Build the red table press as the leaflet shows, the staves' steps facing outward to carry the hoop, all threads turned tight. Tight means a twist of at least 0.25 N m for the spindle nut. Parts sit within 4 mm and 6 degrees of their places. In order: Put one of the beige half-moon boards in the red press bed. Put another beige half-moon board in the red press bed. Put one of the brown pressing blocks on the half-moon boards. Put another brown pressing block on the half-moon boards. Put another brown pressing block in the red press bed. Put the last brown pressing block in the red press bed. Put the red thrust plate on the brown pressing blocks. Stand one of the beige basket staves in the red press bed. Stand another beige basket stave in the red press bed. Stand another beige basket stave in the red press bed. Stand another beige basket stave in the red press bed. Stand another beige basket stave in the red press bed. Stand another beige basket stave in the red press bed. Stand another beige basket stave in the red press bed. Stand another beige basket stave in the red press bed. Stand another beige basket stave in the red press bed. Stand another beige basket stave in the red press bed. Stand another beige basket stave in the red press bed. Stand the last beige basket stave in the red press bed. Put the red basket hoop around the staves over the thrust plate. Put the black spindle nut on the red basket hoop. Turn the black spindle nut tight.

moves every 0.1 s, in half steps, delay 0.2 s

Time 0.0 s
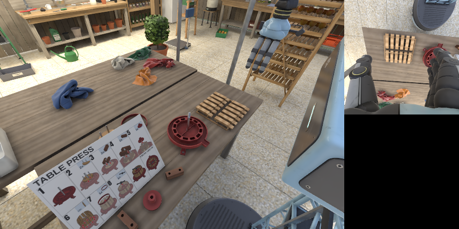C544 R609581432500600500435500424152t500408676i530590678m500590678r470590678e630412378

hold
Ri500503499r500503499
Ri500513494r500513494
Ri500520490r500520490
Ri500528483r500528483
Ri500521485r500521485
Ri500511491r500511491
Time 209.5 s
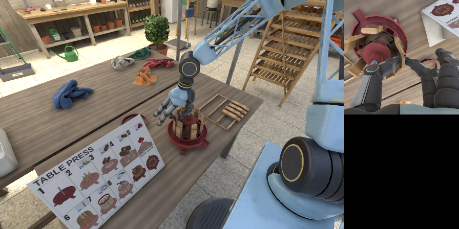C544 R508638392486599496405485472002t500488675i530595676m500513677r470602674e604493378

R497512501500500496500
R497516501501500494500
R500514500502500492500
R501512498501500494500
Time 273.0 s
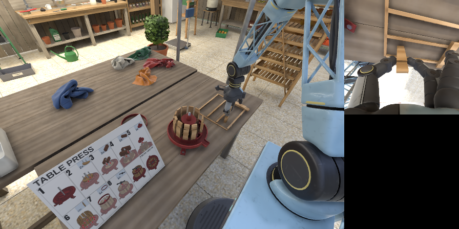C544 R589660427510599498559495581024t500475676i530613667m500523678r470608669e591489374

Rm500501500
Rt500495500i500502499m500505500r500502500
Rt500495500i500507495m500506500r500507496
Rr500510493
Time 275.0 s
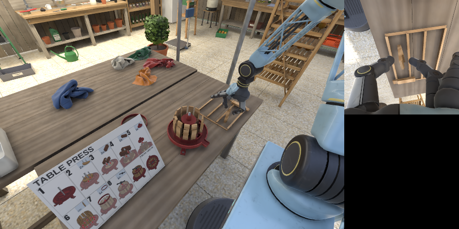C544 R590654427494599510433489573038t500469676i530625657m500529678r470624657e623488366

R500498500498482503500
hold
R500500500
hold
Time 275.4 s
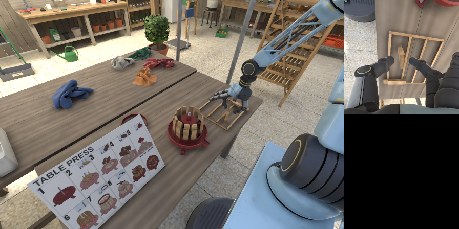C544 R590654426490599507421488561038t500469676i530625657m500529678r470624657e632491365

hold
hold
R499500502t500503500m500497500
R501500503502502501500t500505500m500495500
Rm500495500
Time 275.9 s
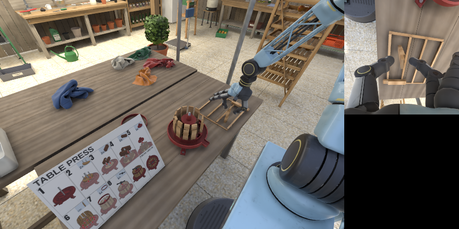C544 R590654427490599507422488561037t500469676i530625657m500529678r470624657e632491365

Rt500504500m500495500
Rt500504500m500495500
Rt500504500m500495500
Rt500504500m500495500
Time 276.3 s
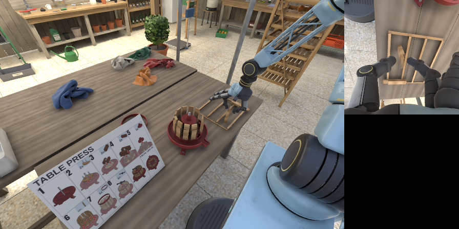C544 R590654427490599508422487562024t500475676i530625657m500522678r470624657e632491365

Rt500504500m500495500
Rt500504500m500495500
Rt500504500m500495500
Rt500504500m500495500
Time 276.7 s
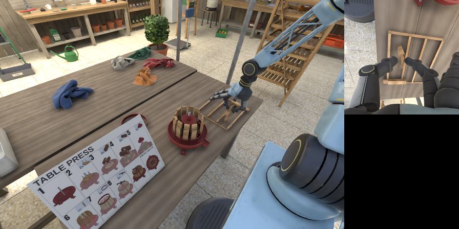C544 R590654427490599508422487562015t500479676i530625657m500517678r470624657e632491365

Rt500504501m500495500
Rt500504501m500494500
R500498500t500502500m500498500
R500484500t500509496i500497503m500484493r500497502
